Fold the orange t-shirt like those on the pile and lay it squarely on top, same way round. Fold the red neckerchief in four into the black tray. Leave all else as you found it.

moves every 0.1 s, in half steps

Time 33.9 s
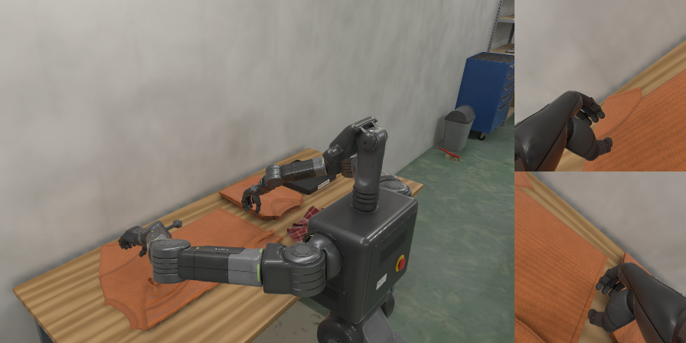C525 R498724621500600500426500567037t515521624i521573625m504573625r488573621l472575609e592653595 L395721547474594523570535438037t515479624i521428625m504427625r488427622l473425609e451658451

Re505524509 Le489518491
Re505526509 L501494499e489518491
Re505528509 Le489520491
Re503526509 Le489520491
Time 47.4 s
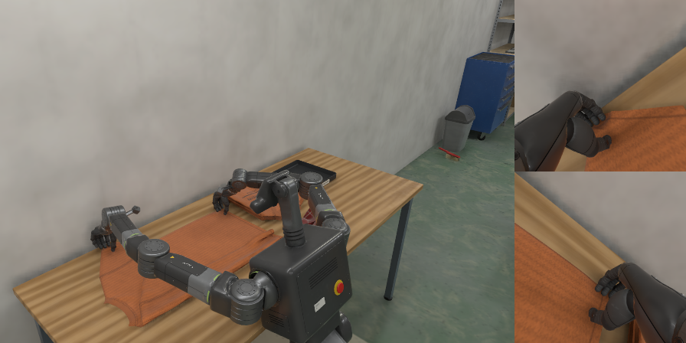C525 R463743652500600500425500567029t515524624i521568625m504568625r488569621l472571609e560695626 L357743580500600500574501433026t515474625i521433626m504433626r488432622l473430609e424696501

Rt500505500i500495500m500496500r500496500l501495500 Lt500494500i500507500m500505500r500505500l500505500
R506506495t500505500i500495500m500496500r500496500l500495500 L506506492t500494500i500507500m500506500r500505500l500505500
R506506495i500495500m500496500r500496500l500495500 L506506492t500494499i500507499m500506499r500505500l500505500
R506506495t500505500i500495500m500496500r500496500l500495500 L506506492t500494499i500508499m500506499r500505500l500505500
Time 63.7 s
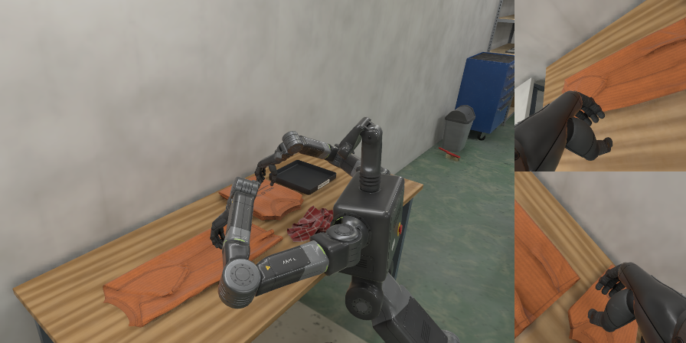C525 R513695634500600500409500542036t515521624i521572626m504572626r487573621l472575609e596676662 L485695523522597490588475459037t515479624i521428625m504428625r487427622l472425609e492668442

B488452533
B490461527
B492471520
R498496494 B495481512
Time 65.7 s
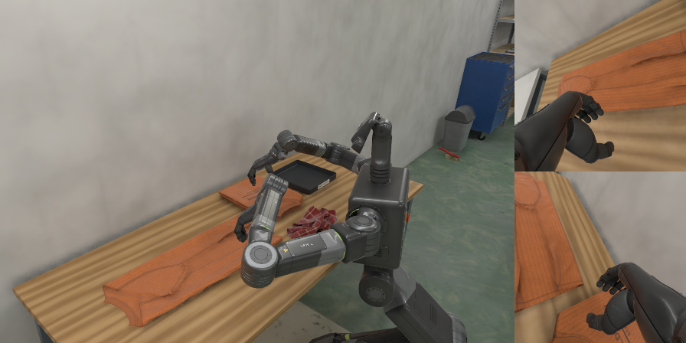C525 R507701640501600500400501505050t515515624i521579626m504579626r487580621l472582609e595679676 L501703545515599495596484476050t515486624i521421625m504421625r487420622l472419609e505670463

R463530493499462503500 L528534575504486511500e472478580
R465534493501462502500 L529536577504488511500e475480588
R464536491501462502500 L527538578503488512500e479474597
R463538489500462500500 L527540578502486510500e486468605
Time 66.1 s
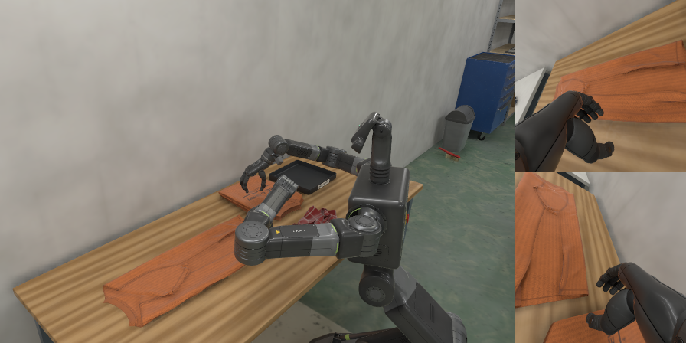C525 R499708639500600500402500478050t515514624i521579626m504579626r487580621l472582609e591683674 L506711561508600498598492485050t515486624i521421625m504421625r487420622l472419609e500665481

R462540487500462500500 L530542579502482510500e492472613
R464542484501462502500 L530544581503476507500e502466624
R464548484501462502500 L528546581502472506500e510470627
R462552481501462502500 L527546584500470504500e520488630
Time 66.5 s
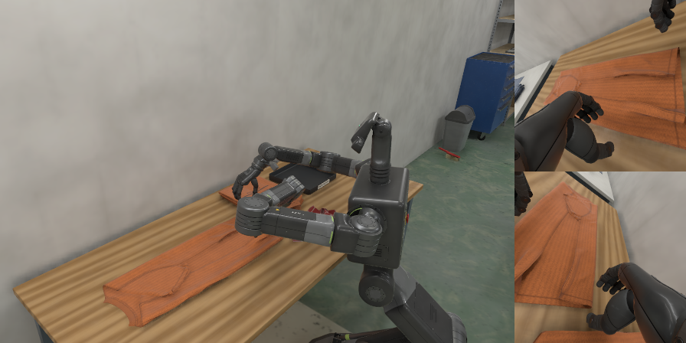C525 R491718636500600500412500453050t515514624i521579626m504579626r487580621l472582609e585687670 L511720578503600500600497502050t515486624i521421625m504421625r487420622l472419609e499659505

R461556479500462500500 L528550586500470504500e527520625
R463556478500464500500 L529550583501472504500e534538616
R465560477500466500500 L528550579501474504500
R473550481501474502500 L524540564501478504500e533552577
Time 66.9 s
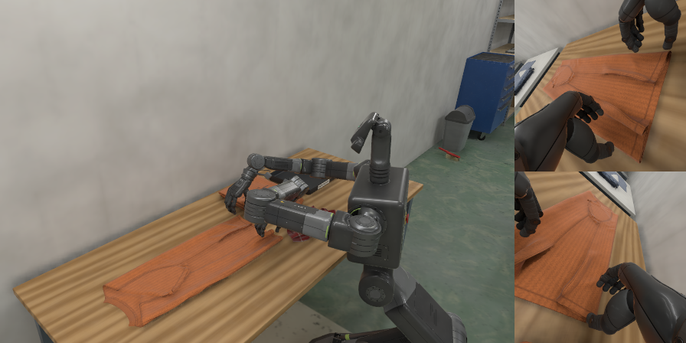C525 R484730632501600500426500433050t515514624i521579626m504579626r487580621l472582609e576692663 L516731595501600500598499521050t515486624i521421625m504421625r487420622l472419609e506664529

R479534485501480502500 L517528547501484502500e528554553
R490516491 L512516523501492502500e518538527
hold
L501498497
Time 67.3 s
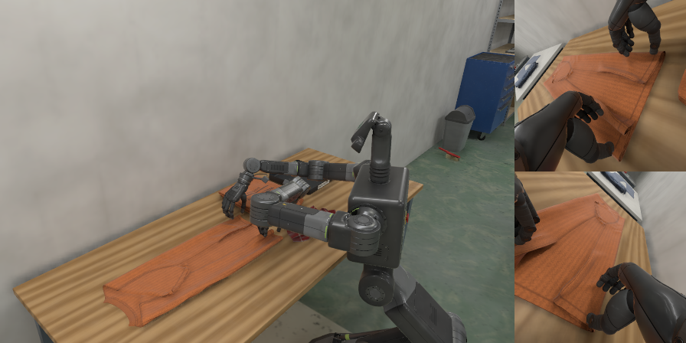C525 R481734631500600500430500428050t515514624i521579626m504579626r487580621l472582609e572693659 L518734599500600500597500526050t515486624i521421625m504421625r487420622l472419609e510672536

hold
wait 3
R501498497500498500500 L499498496
hold
hold
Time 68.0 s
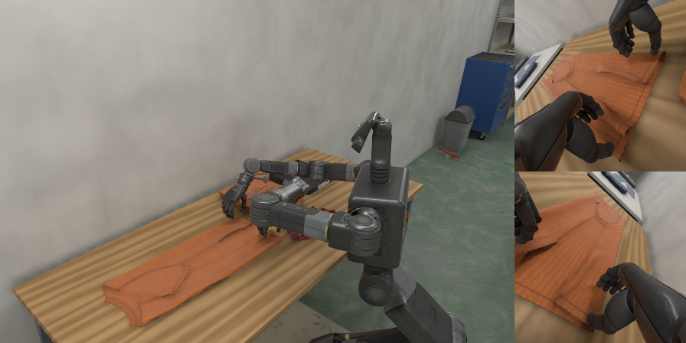C525 R482734631500600500431500428050t515514624i521579626m504579626r487580621l472582609e572693659 L518734599500600500597500526050t515486624i521421625m504421625r487420622l472419609e509672536

hold
R500510496 L501510497e500522500
R499522492 L503524497e501542497
R499532492500502500500 L503534497e504546499
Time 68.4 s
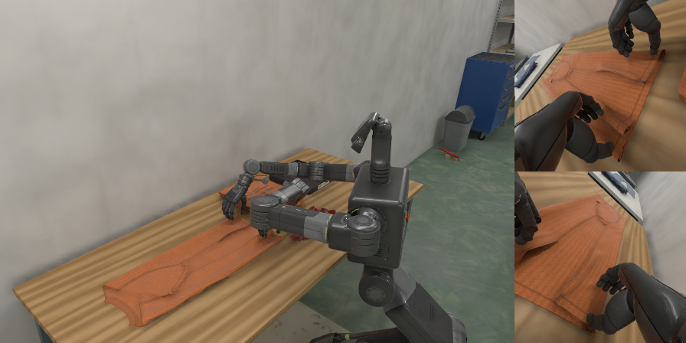C525 R481736630500600500431500428050t515514624i521579626m504579626r487580621l472582609e572695659 L518736599500600500597500526050t515486624i521421625m504421625r487420622l472419609e509676536

R499528492 L502528499e506538498
L502518499
R500506496
L501500497
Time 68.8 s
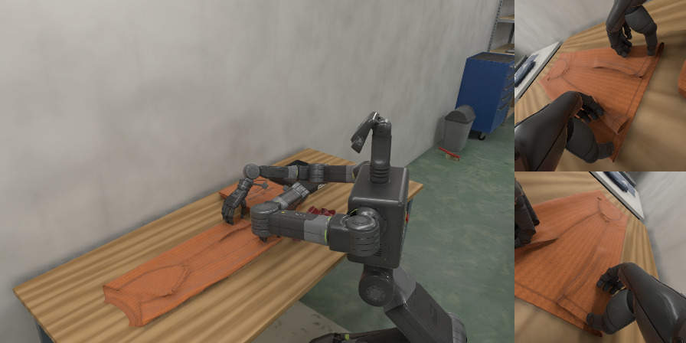C525 R481740629500600500430500428050t515514624i521579626m504579626r487580621l472582609e572696658 L518740600500600500597500526050t515486624i521421625m504421625r487420622l472419609e510681536

hold
hold
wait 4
R502500499
R502502499 L501502497
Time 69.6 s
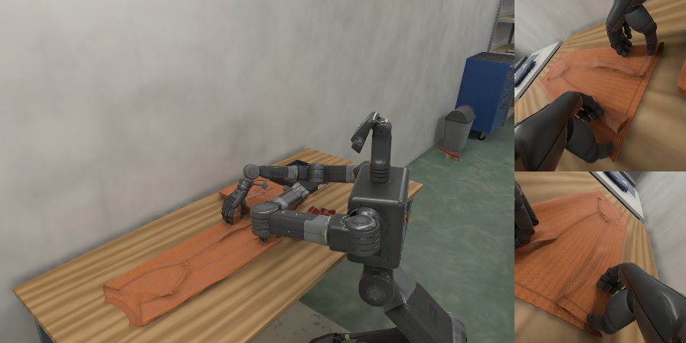C525 R481741630500600500430500428050t515514624i521579626m504579626r487580621l472582609e572696658 L518741599500600500597500526050t515486624i521421625m504421625r487420622l472419609e510681536

R501506497 L501506497
R501506497 L501506497
R501506497 L501506497
R501506497 L501506497
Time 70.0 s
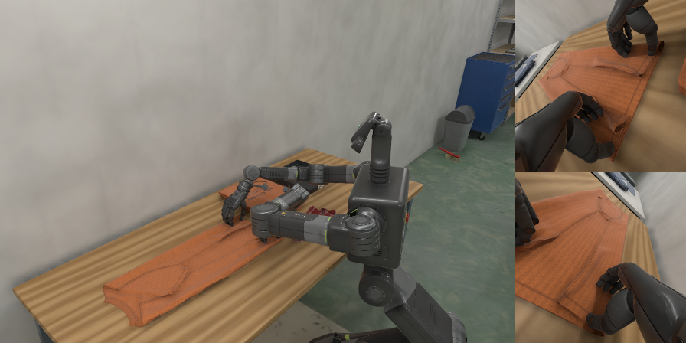C525 R481742630500600500430500428050t515514624i521579626m504579626r487580621l472582609e572697658 L518742599500600500597500526050t515486624i521421625m504421625r487420622l472419609e510681536

R501506497
R501506497
R501506497 Lt499500500
L499504498i500501501
R502508499
L501506497
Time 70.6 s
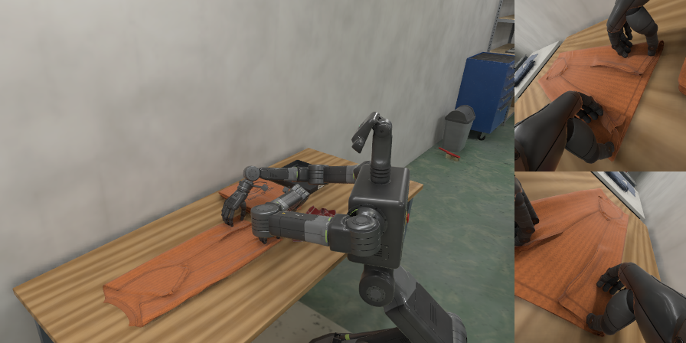C525 R481743630500600500430499428050t515514624i521579626m504579625r487580621l472582609e572697657 L518742599500600500597500526050t515486624i521421626m504421625r487420622l472419609e510682536

Ri500500499
Rm500501499
Rm500501500 Lm500499500
R501506497i500501500
Li501501499
hold
Rt500504500i500497500m500498500r500497500l500497500 Lt499497500i501504499m500503500r500503500l500504500
R500506496t500505500i500496500m500496500r500495500l500495500 L499504496t500495500i500505500m500504500r500505500l500505500
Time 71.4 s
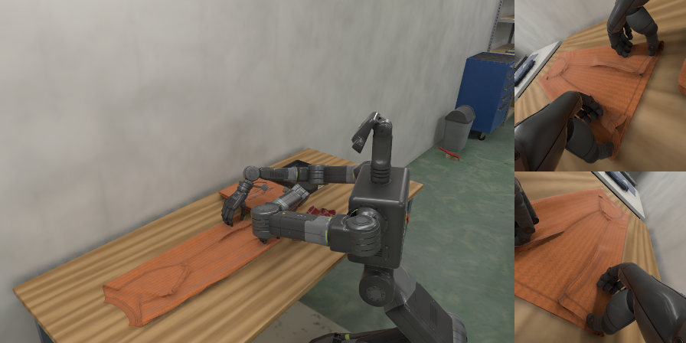C525 R481743630500600500430500428049t515514624i521578625m504579625r487578621l472580609e572697657 L518742599500600500597500526049t515486624i521421625m504422625r487422622l472421609e510682536

R500506494m500496500 L497504497m500505500r500505500l500505500
R498506494t500505500i500496500m500496500r500495500l500495500 L496504495t500495500i500505500m500504500r500505500l500505500
R497506493t500505500i500496500m500496500r500495500l500495500 L496504495m500504500r500505500l500505500
R497506493m500496500r500495500l500495500 L496504495t500496500i500505500m500504500r500505500l500505500
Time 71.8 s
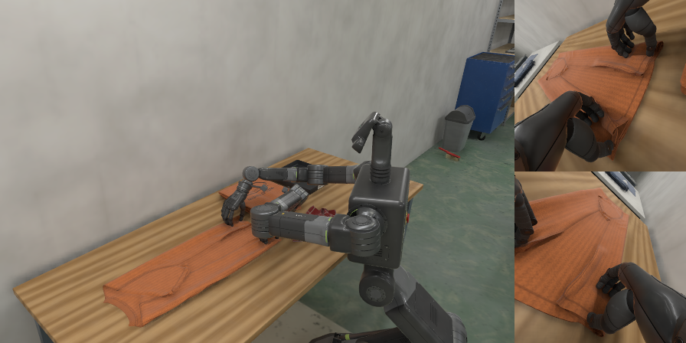C525 R480743629500600500430500428043t515516624i521574625m504574625r487572621l472574609e571697657 L517742599500600500597500526042t515483624i521425625m504427625r487428622l472427609e510682535

R497506493t500505500i500497500m500496500r500495500l500495500 L495504493t500495500m500504500r500505500l500505500
Ri500497501m500496501r500496500l500495500 L493504494i500504500m500504500r500505500l500505500
R499506492t501506500i500497501m500496501r500496500l500495500 Lt500495500i500504500m500504500r500505500l500505500
R497506493i500496500m500495500r500496500l500495500 L494504496t500495500i500504500m500504500r500505500l500505500
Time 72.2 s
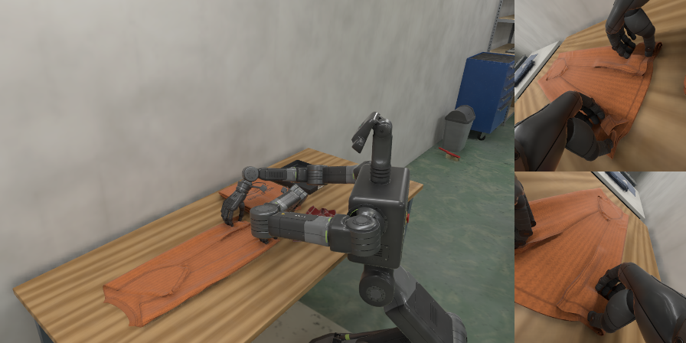C525 R479743628500600500430500428036t515519625i521570626m504569626r487567621l472568609e570697656 L516742599500600500597500526035t515480625i521430625m504432625r487434622l472433609e509682534

R497508493t501506500i500494500m500494500r500496500l500495500 L495506493t500494500i500504500m500504500r500505500l500505500
R497506493t500506500i500495500m500494500r500496500l500494500 L493504494t500494500i500504500m500504500r500505500l500505500
R499506492t500506500i500495500m500495500r500496500l500494500 L495504493t500493499i500504500m500504500r500506500l500505500
R500508494t500507500i500495500m500494500r500496500l501494500 L493506494t500493499i500504500m500504500r500506500l501505500
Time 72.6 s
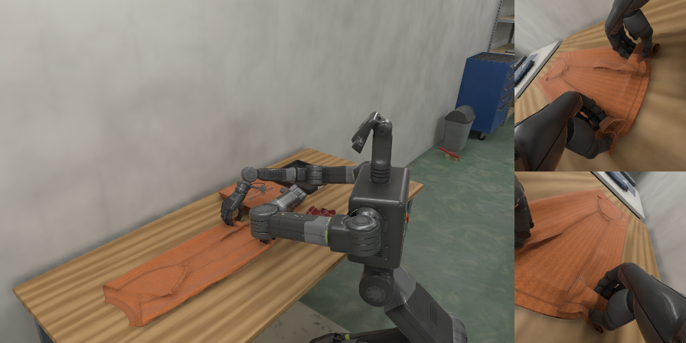C525 R479743627500600500430500428026t514522625i521564625m504563626r487562621l472561609e569697655 L515742598500600500597500526026t515476624i521435625m504436625r487441622l472439609e509682533

R498508494t501507500i500495500m500494500r500495500l501494500 L495504493t500493499i500504500m500504500r500506500l501505500
R497506493t501508500i500495500m500494500r500495500l500494500 L495504493t500495500i500504500m500504500r500506500l500505500
R497508493t501509500i500494500m500494500r500495500l500495500 L495504493t500495500i500504500m500504500r500506500l500505500
R499508492t500509499i500494500m500494499r500495500l500494500 L493504494t500495500i500504500m500504500r500506500l500505500
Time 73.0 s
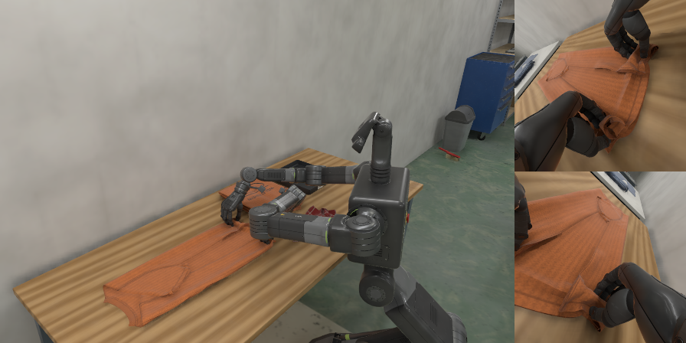C525 R478743626500600500430500428016t515527626i521558626m504557626r487556622l472554609e569697655 L514742598500600500597500526017t515472624i522439625m504441625r487448622l472446609e509681533

R500508494t500504499i500494500m500493499r500495500l500495500 Lt500494500i499504500m500504500r500506499l500505500
R500508496i500493499m500493499r500495500 Lt500494500i499504500m500504500l500505500
Ri500493499m500494499r500495500 L499506496t500493500i500504500m500504500
Ri500493499m501494499r500495500 Lt500492499i500505500m500505500r500501500
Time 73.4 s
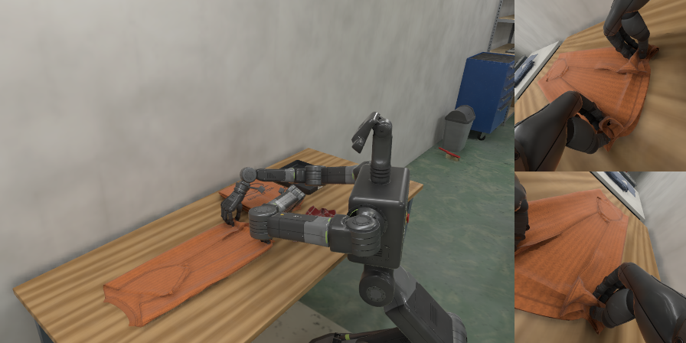C525 R477743626500600500430500428010t514527625i521552626m503552626r487551622l472549609e568697654 L513742597500600500597500526010t515469625i521443626m504445625r487453621l472451609e508681532

Rm501494499r500496500 L500504496t500497499i500506500m500505500
Rt502515497i499495498m501496498 Li500506500m500505500
Rt503530491i498488495m501493496 Li500507499m500506499
Rt505542482i498482491m501490494 Li500508498
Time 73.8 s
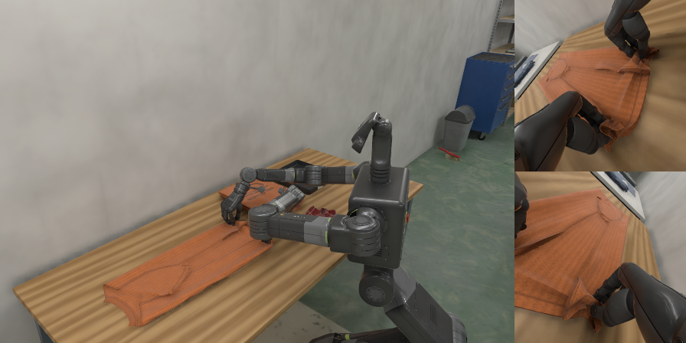C525 R477743626500600500430500428003t514531625i519548625m505550625r487548622l472549609e568697654 L513742597500600500597500526005t515469625i521448626m504450626r487453622l472451609e508681532

Rt506542480i499481490m501489494 Lt501481495i499510496m500504498
Rt506541480i499480490m500488494 Lt503467487i498516493m501507496
L501504497t505458479i498520489m501510493
Rt506541480i498478489 Li497521489
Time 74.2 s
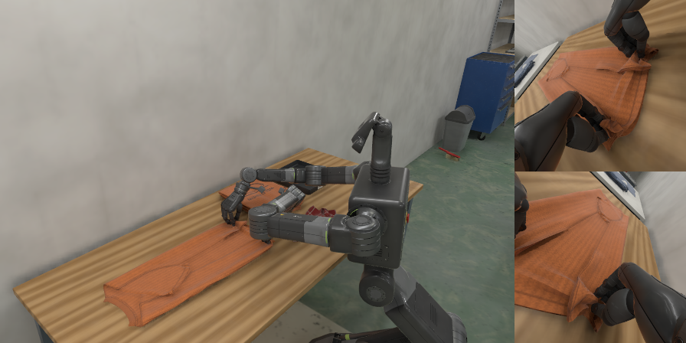C525 R478743626500600500430500428002t514532624i521549625m502550626r487548622l472549609e568697654 L513742597500600500597500526000t515464624i521449626m505450625r487453622l472451609e508681532

Rt507542479i497477488m504487493 Lm500512493
Lm500512494
Li497522489
Rm503486493
Lt505461480i497523489
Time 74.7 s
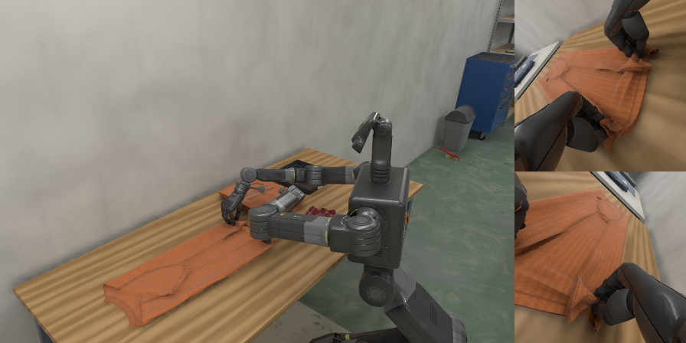C525 R477743626500600500430499428002t514533624i521549625m503550626r487548622l472549609e568697654 L513742597500600500597500526000t516464624i522449626m503451625r487453622l472451609e508681532

R501506497
R500498496 L499496496m502512494
R498486494 L497484493t505460479i497524488e495482498
R494468491 L494466490e491456495
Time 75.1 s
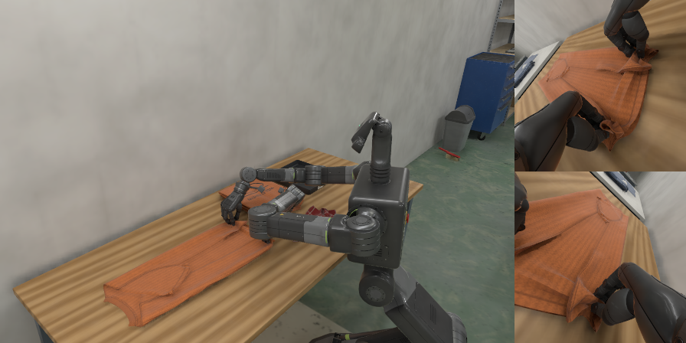C525 R477742625500600500430500428002t514533624i521549625m504550627r487548622l472549609e568697654 L513741597500600500597500526000t516463624i521449626m505451626r487453622l472451609e508680532

R491448489 L492448486e490428496
R490434485 L491434484e490420491
R490434485501498502500 L493434481500498500500e494420490
R485432484499498503500 L489432483e497430486
